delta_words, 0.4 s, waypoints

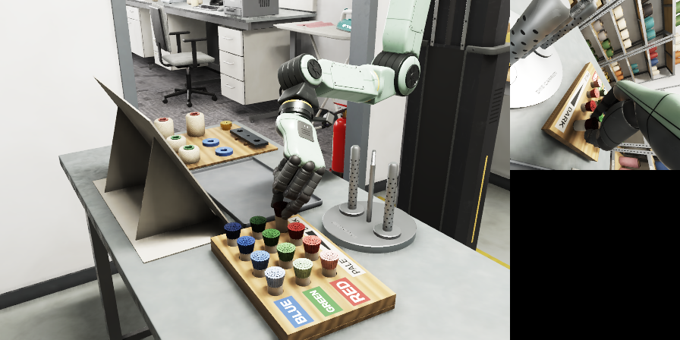R 42 421 810, -43 88 -18, 34 -2 -94, 13, tips 19 33 149, 21 75 150, 8 54 75, -13 52 68. Camera 504, -1 40 92, 100 2 0

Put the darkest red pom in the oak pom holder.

R down 11 ccw 1 close 13t501512497i502488497m500500500r500499500
